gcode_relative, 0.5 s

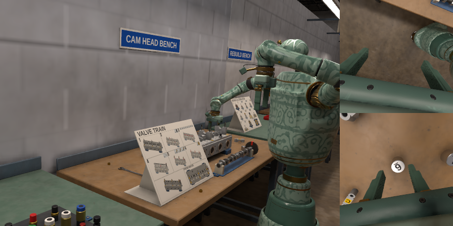R 292 -605 61, 0 0 -100, 71 -70 0, 49. L 424 364 388, 0 0 -100, -64 -77 0, 110. Base. Camera 980 1487 534, -17 -97 -16, -99 16 6

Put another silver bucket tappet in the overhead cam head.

T1 G91 G1 X2.8 Y-2.3 Z-12.5
